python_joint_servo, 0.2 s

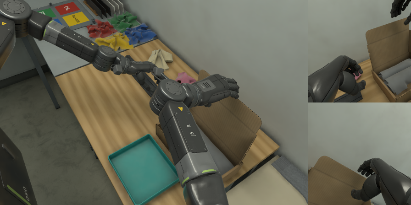R joints 90 23 -87 95 23 -79 85, 624 -44 316, 53 -1 -85, 85 -9 52, 54, tips 15 12 125, 21 82 126, 4 81 125, -12 82 121, -27 84 109. L joints 105 55 -127 104 19 -16 109, 559 196 187, 25 -44 -86, -94 9 -32, 20, tips 16 -31 123, 21 -65 125, 4 -66 125, -12 -66 122, -27 -68 109. Torso joints 379. Base. Camera 204 -342 841, 36 55 -76, 84 -54 0
right.servo_j([1.574, 0.398, -1.518, 1.666, 0.397, -1.372, 1.481])
right.gripper.move(0.054)
right.move_thumb(0.015, 0.012, 0.125)
right.move_index(0.021, 0.082, 0.126)
right.move_middle(0.004, 0.081, 0.125)
right.move_ring(-0.012, 0.082, 0.121)
right.move_little(-0.027, 0.084, 0.109)
left.servo_j([1.832, 0.960, -2.222, 1.812, 0.329, -0.275, 1.897])
left.gripper.move(0.020)
left.move_thumb(0.016, -0.031, 0.123)
left.move_index(0.021, -0.065, 0.125)
left.move_middle(0.004, -0.066, 0.125)
left.move_ring(-0.012, -0.066, 0.122)
left.move_little(-0.027, -0.068, 0.109)
torso.move(0.379)
base.move(0.000, 0.000, 0.000)

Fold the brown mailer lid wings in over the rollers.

right.servo_j([1.579, 0.375, -1.539, 1.629, 0.354, -1.303, 1.445])
right.gripper.move(0.055)
right.move_middle(0.004, 0.082, 0.125)
right.move_little(-0.027, 0.085, 0.109)
left.servo_j([1.823, 0.977, -2.230, 1.768, 0.297, -0.157, 1.859])
left.gripper.move(0.023)
left.move_thumb(0.015, -0.027, 0.124)
left.move_index(0.021, -0.067, 0.126)
torso.move(0.378)
